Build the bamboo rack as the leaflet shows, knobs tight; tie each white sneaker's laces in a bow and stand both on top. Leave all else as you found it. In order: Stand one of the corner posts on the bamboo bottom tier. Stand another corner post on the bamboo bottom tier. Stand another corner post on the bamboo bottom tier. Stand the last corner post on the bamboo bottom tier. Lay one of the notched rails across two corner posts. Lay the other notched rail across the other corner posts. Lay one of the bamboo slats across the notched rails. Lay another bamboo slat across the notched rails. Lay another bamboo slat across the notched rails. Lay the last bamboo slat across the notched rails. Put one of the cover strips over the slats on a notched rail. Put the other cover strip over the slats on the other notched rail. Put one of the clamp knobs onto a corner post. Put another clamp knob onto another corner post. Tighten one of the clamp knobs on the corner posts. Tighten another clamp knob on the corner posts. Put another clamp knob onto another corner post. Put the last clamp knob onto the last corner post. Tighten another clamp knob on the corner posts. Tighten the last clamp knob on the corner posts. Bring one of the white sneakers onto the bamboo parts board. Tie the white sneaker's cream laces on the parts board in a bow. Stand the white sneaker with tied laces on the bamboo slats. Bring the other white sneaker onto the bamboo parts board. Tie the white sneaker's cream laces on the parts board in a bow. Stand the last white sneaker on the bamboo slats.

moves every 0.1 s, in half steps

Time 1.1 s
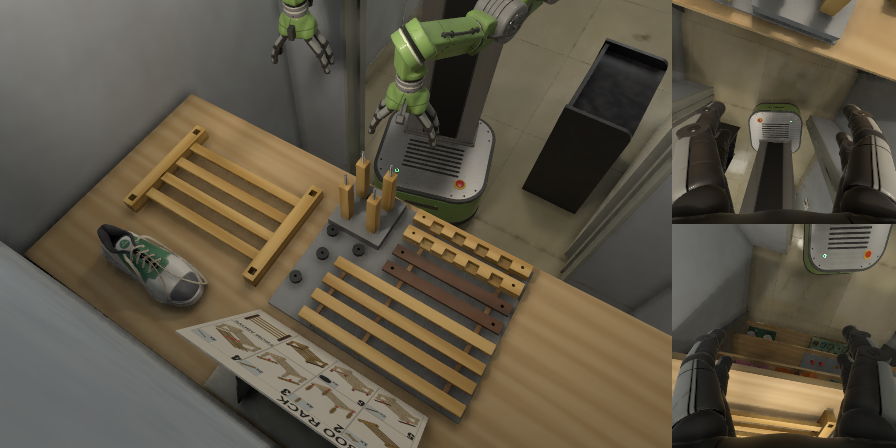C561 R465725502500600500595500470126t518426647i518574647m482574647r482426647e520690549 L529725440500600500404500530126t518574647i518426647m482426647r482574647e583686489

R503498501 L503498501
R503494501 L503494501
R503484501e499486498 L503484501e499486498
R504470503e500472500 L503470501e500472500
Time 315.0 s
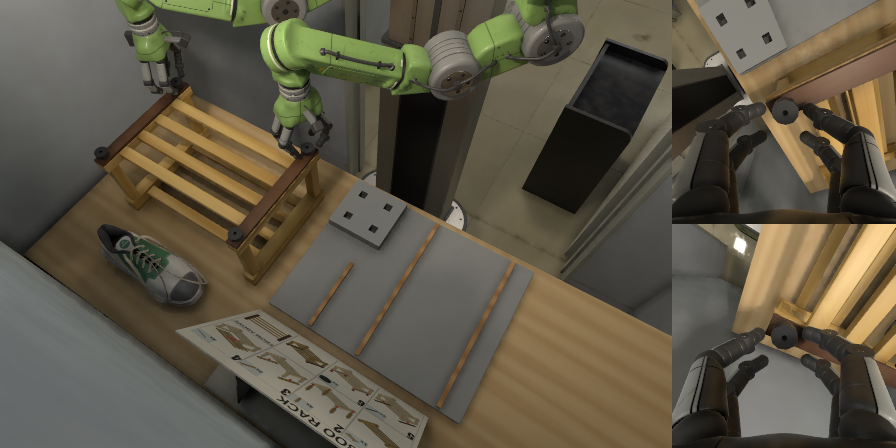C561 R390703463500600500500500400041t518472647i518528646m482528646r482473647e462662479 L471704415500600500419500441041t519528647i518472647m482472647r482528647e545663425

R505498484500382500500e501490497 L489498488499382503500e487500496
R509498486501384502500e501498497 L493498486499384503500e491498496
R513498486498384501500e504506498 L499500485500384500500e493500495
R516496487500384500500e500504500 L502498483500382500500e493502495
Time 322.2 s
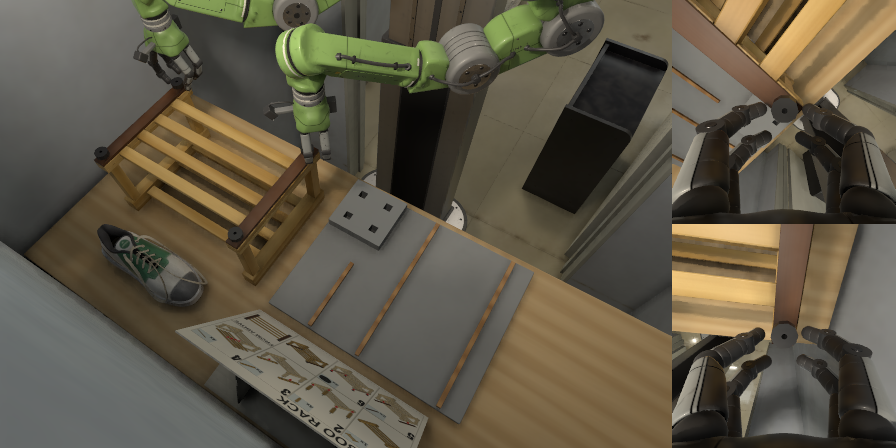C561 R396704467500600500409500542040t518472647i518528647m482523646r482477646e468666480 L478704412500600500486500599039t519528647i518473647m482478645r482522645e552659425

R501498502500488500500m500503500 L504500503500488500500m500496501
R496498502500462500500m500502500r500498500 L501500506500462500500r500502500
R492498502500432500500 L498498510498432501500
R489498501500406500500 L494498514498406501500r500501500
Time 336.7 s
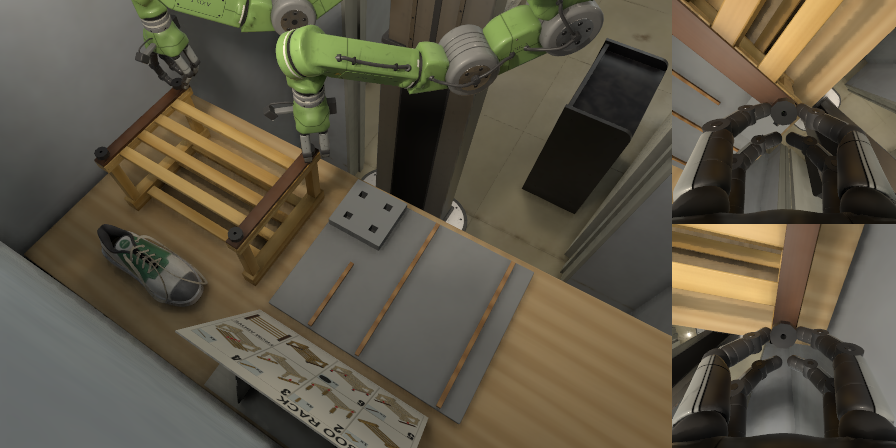C561 R396704467500600500407500536023t519480647i518519647m482511644r482490644e466670480 L478704412500600500488500599024t519519646i518479646m482491643r482510643e552660425

Rt500506498i500491497r500499500
R504498500500500500500m500501500r500499500 Lt500491497i500514495m500501500r500499500
Lt500492497i500513496m500499501r500501501
Lt500493498i500511497m500497502r500503501
Rt500503499i500495499 Lt500496499i500506499m500499501r500502501
Rt500501500i500499500 Lt500499500i500501500m500501499r500499499
Rt500499500i500501500 Lt500501500i500499500m500501499r500499499
Rt500498500i500501500m500502500r500498500 Lt500502500i500499500m500499499r500500499
Rt500498500i500502500m500503500r500497500 Lt500502500i500498500m500497500r500502500
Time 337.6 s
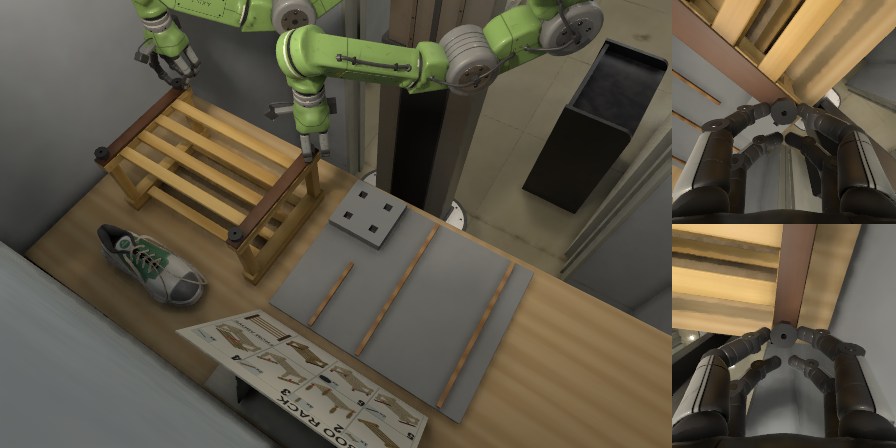C561 R396704467500600500408500540027t518479647i518521647m482513644r482488644e467669480 L478704412500600500488500599028t519521647i518478647m482492643r482509642e552660425

Rt500497500i500503500m500504500r500496500 Lt500503500i500498500m500497500r500503501
Rt500493500i500507500m500511502r500489502 Lt500507499i500492499m500487502r500513502
R503498501t500495500m500511502r500488502 Lt500506500i500491500m500485503r500515503
Ri500504500m500510502r500489502 Lt500503500i500494500m500486503r500513503
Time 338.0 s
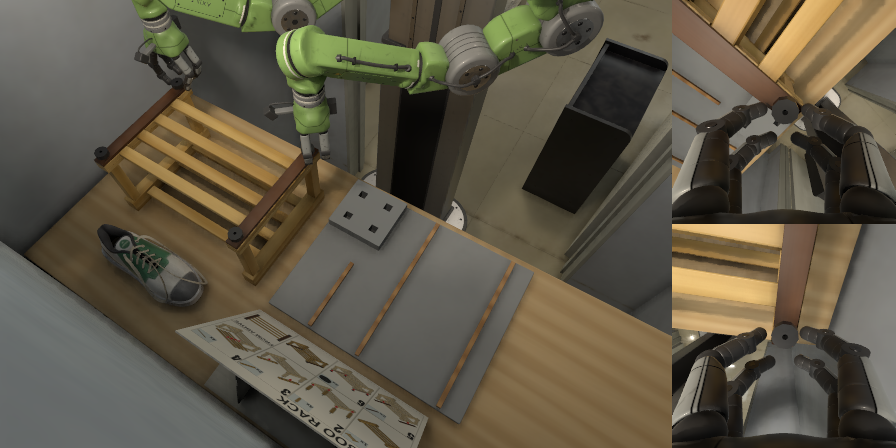C561 R396704467500600500408500540036t518474647i518526647m482520645r482481645e467669480 L478704412500600500488500599037t519526646i518474647m482484644r482516644e552660425

Li500499500r500508502
Li500502500m500495501
Rm500502500r500498500
R501498502500488500500 L502498504500488500500r500502500
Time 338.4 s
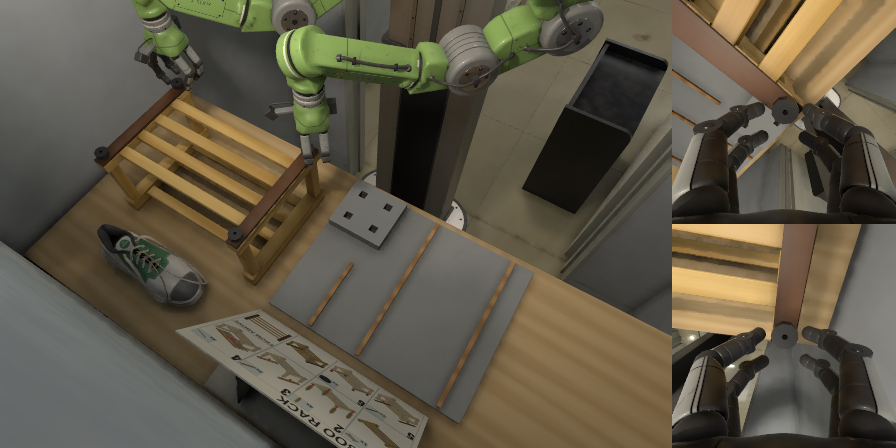C561 R396704467500600500408500540040t518472647i518528647m482527646r482473646e467669480 L478704412500600500488500599041t519528647i518471647m482473646r482526646e552660425

R496498502500462500500 L502498508500462500500
R493498504500434500500 L499498512500432500500
R489498501500406500500 L496498513500406500500
R487498500498390501500 L491498514500390500500
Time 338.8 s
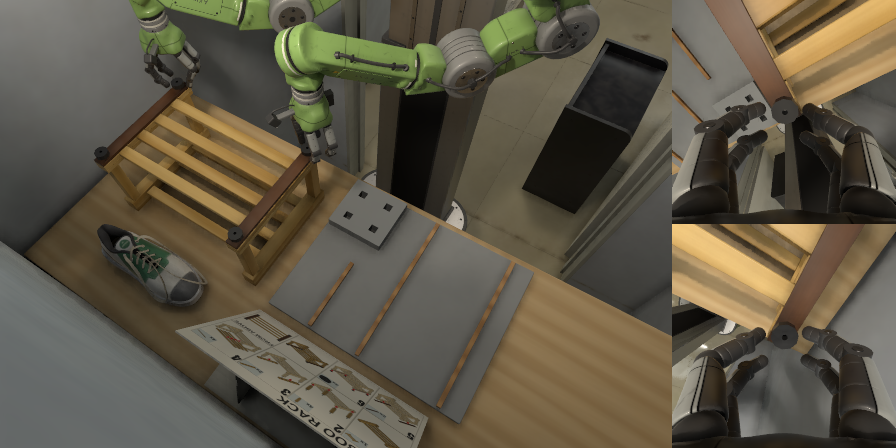C561 R394704467500600500400500496040t518472647i518528647m482528646r482472646e465667480 L478704414500600500446500584040t519528647i518472647m482472646r482528646e551662425

R487498496498384501500e496492500 L489498513499384503500e487506500
R487498493501384502500e495500498 L487498509499382503500e489498501
R490498489501384502500e492502497 L488498506501384502500e486496498
R494498488500384500500 L486500503500384500500e481500498
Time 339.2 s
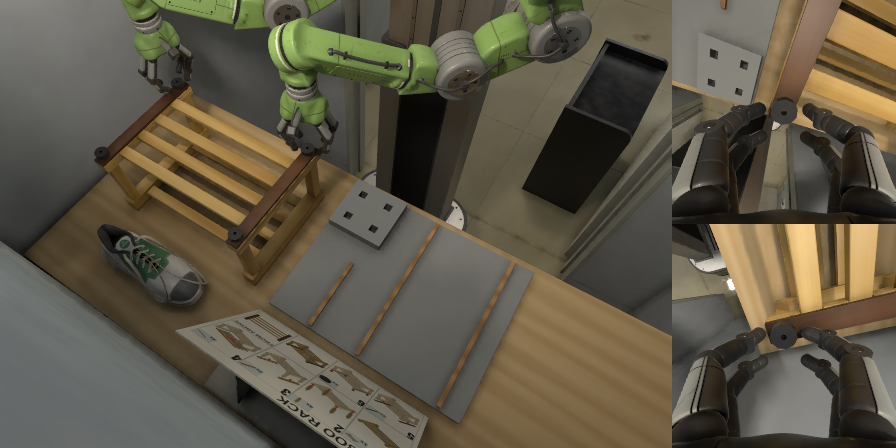C561 R391704466500600500437500422040t518472647i518528647m482528646r482472646e463666479 L474704416500600500401500515040t519528647i518472647m482472646r482528646e548663426

R496498484500382500500e496490497 L486500498500382500500e481500498
R498498483500382500500e498498496 L486498494501382502500e483500498
R502498483500384500500 L488498490501384502500e485504497
R508498485500384500500e501492497 L492498488500384500500e487502496
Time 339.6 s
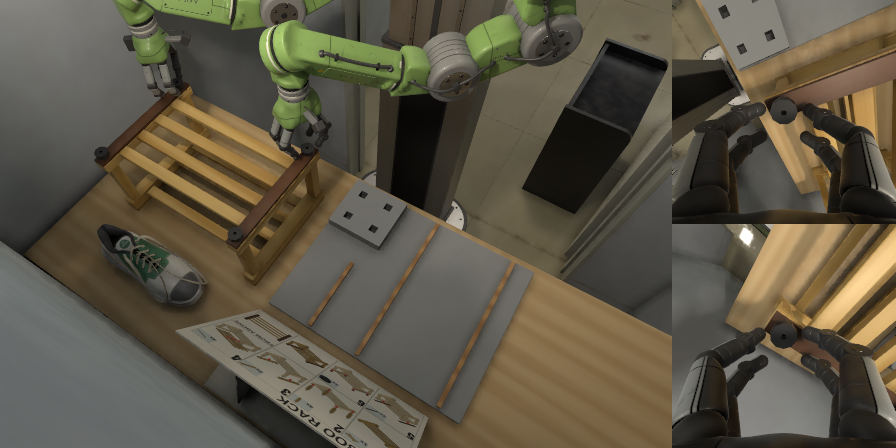C561 R390704462500600500517500402040t518472647i518528647m482528646r482472646e462664478 L471704415500600501424500435040t519528647i518472647m482472646r482528646e544663425

R512498485500384500500e502500499 L494498485498382501500e488500495
R513498486499384503500e501506497 L498500483498382501500e493500495
R515496490499382503500e504506500 L501498484501384502500e495500494
R519498493500382500500e504506500 L503498485501384502500e497500495
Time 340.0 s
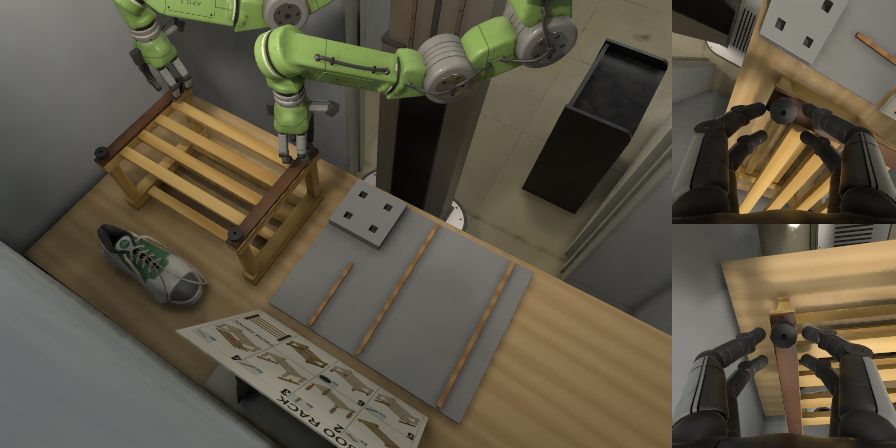C561 R392704459500600500586500448040t518472647i518528647m482528646r482472646e463664478 L469704411500600500499500400040t519528647i518472647m482472646r482528646e542663424

R521498496500382500500e504506498 L508500485500382500500e503498496
R520498499500384500500 L512500485500384500500e505500497
R520498503500384500500e511492503 L515500485500384500500e508502498
R520498508500384500500e508500503 L517498489498384501500e511500499
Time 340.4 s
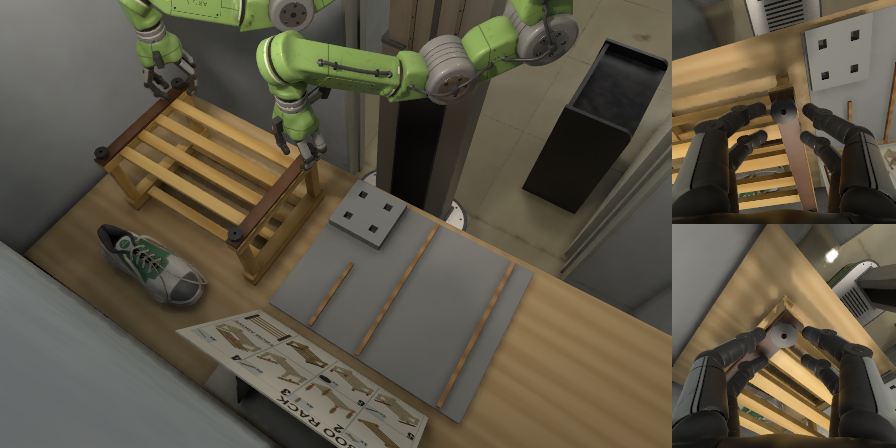C561 R395704459500600500595500531040t518472647i518528647m482528646r482472646e466664478 L471704408500600500575500434040t519528647i518472647m482472646r482528646e543663423

R519500510498384501500e505508502 L520500494498382501500e514500502
R515498512498384501500e506508503 L519498497501382502500e516500501
R512498514501382502500e504508503 L521500501501382502500e517500502
R510498515501390502500e503508501 L519498502500392500500e515498503
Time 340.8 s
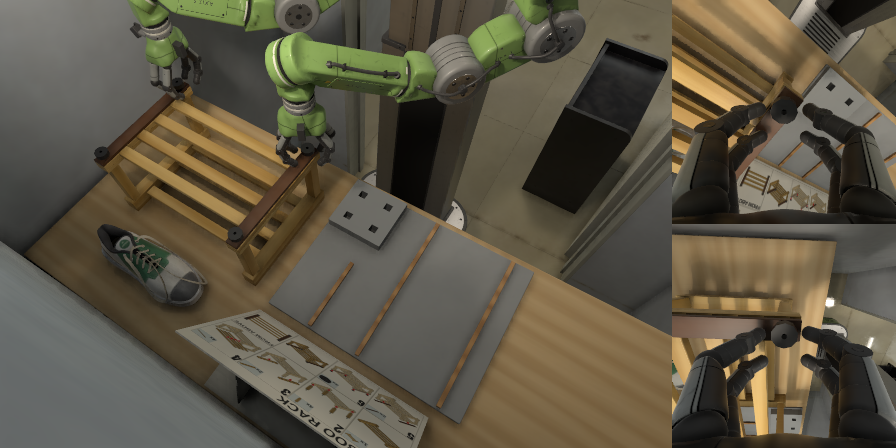C561 R398704461500600500539500592040t518472647i518528647m482528646r482472646e469666479 L474704407500600500599500514040t519528647i518472647m482472646r482528646e547664423

R506500512500410500500 L516498505500412500500e511500503
R503500510500438500500 L512498505500438500500e508502503
R503498505500470500500 L506500503500470500500
hold
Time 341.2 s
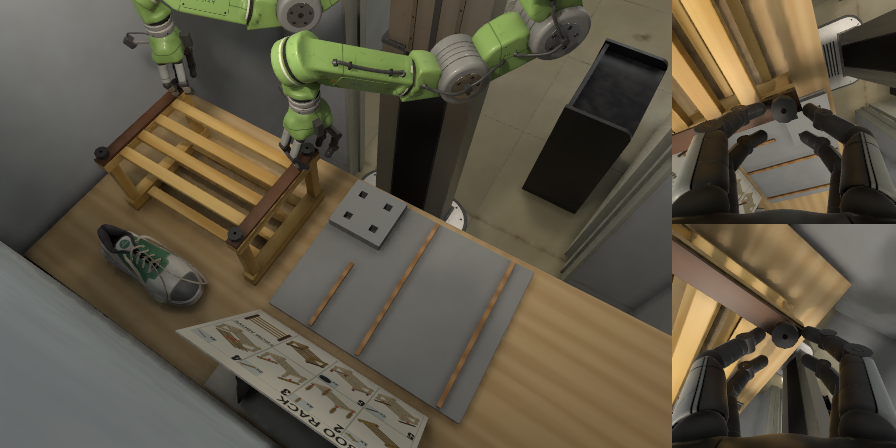C561 R398704463500600500492500600040t518472647i518528647m482528646r482472646e470665480 L477704408500600500582500557040t519528647i518472647m482472646r482528646e549664424

hold
Rt500503500i500497500m500498501r500501501 Lt500497500i500502500m500501500r500498500
Rt500506499i500494499m500493500r500507500 Lt500495500i500508500m500507500r500493500
Rt500506500i500494500m500495500r500510500 Lt500495500i500505500m500510500r500490500
Rt500505500i500495500m500494500r500505500 Lt500495500i500505500m500504500r500496500
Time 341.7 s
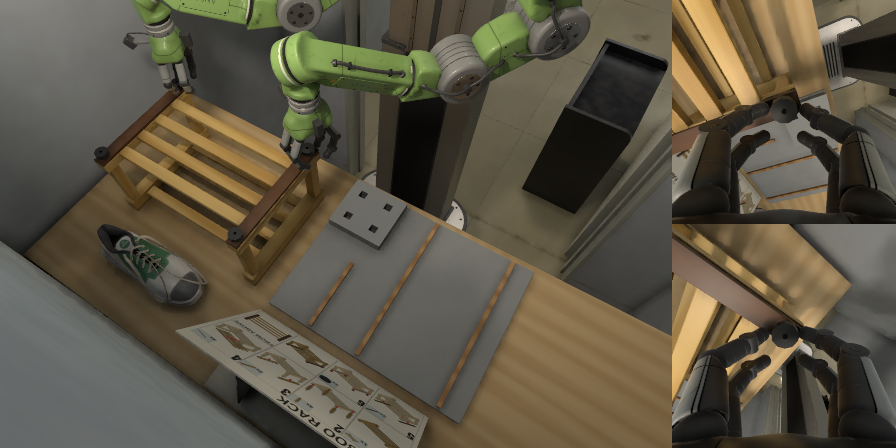C561 R398704463500600500492500600030t518477646i518524647m482524647r482477647e470665480 L476704408500600500582500557031t519523647i518477647m482478646r482523646e548664424

Rt500504500i500495500m500495500r500505500 Lt500495500i500505500m500504500r500495500
Rt500506498i500490497m500490497r500509497 Lt500493498i500511497m500508497r500491497
Rt500515493i500476490m500477490r500522490 Lt500485493i500524490m500522491r500478491
Rt500522490i500467484m500471485r500529485 Lt500478490i500532485m500529486r500471486
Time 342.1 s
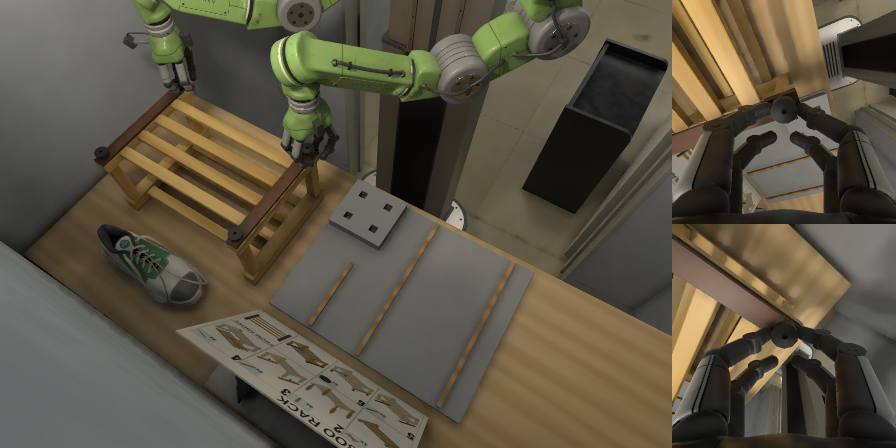C561 R398704463500600500493500600025t518481646i518521646m482512644r482489643e470665480 L476704408500600500582500557024t519520646i518480646m482488643r482511643e548664424

R503498501t500518492i500471487m500481491r500518491 Lt500481492i500528487m500519491r500482491
Rt500519493i500472488m500488495r500512495 Lt500482493i500526489m500511496r500490496
R503496501498502501500t500516494i500476491m500492497r500508498 L503498501500502500500t500484494i500523491m500508497r500493497
R504496498500524500500t500509497i500486496m500500501r500500501e500498500 L500498500500524500500t500486495i500520492m500506498r500495498
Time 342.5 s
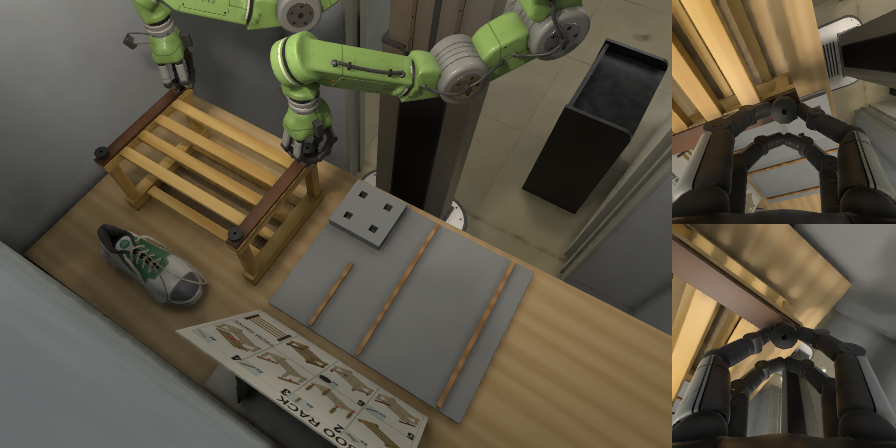C561 R398704463500600500493500600023t518481646i518520646m482506642r482495641e470666480 L476704408500600500582500557023t519519646i518481646m482494641r482506641e548664424

R503498494500552500500t500506498i500490497m500505502r500495502 L496498497500552500500t500488496i500518494m500503499r500496499
R501498488500582500500t500505499i500492498m500505502r500494502 L491498496500582500500t500489497i500516495m500502500r500498500
R497498486500604500500 L487498497500604500500t500490497i500515495m500501500r500499500
R493498486500614500500t500507498i500490497m500501501r500499501 L487498500500614500500t499491497i500513496m500499500r500501500
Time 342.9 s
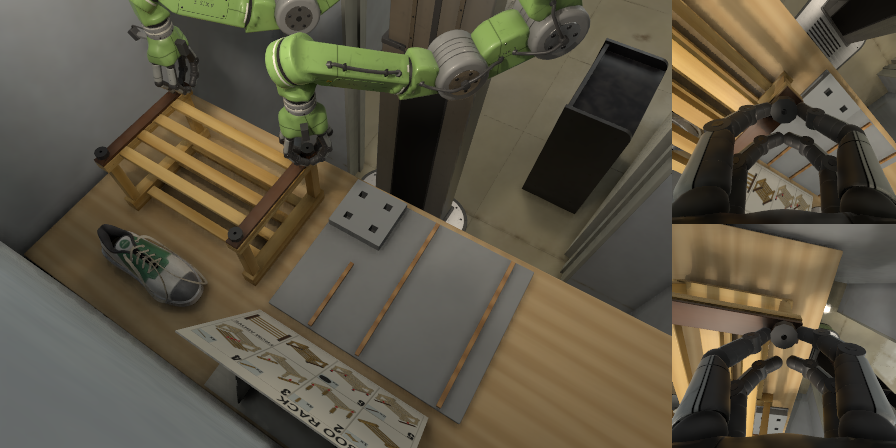C561 R398704461500600500546500589025t518480647i518521647m482511644r482489644e468668479 L474704407500600500600500506023t519519647i518480646m482494642r482507643e547661424

R491498487500616500500t500508498i500489497m500499500r500502500 L486498503500616500500t499494498i500510497m500496501r500503501
R488498490500618500500t500509497i500488496m500498499r500503499 L486498507500618500500t500495499i500508498m500494502r500505502e488492499
R488498495500618500500m500498499 L488498511500618500500t500496499i500507498m500494502r500505502e489498501
R487498497500618500500t500508497 L491498514500618500500r500504502e491502500
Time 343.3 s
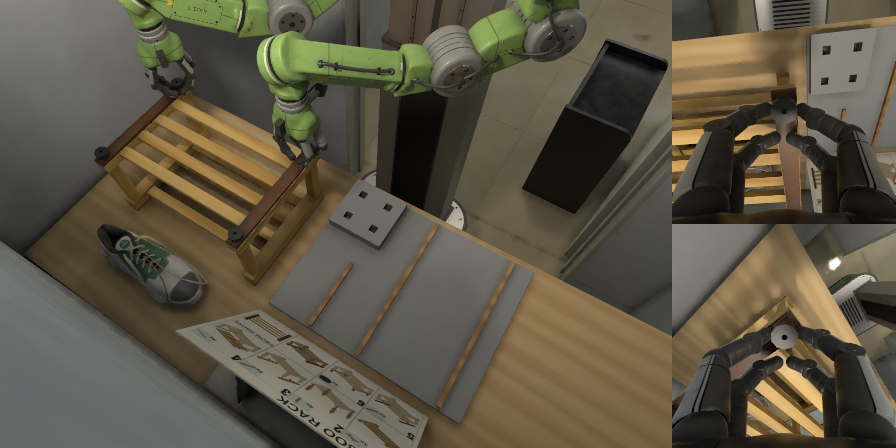C561 R395704459500600500594500534025t518480647i518521647m482510643r482491643e464669478 L471704408500600500577500436024t519520647i518480647m482489644r482510644e544658424

R487498500500618500500t500507498i500489497m500501501r500499501 L495498516500618500500i500506498r500503501e495498503
R487498505500616500500t500506498i500490497m500502501r500498501 L498498517500616500500e497498504
R488498508500616500500 L502500517500616500500i500507498e500500504
R490498512500618500500t500505498i500491497m500502500r500498500 L506500517500618500500t500495498i500508498m500501500r500499499e503502505
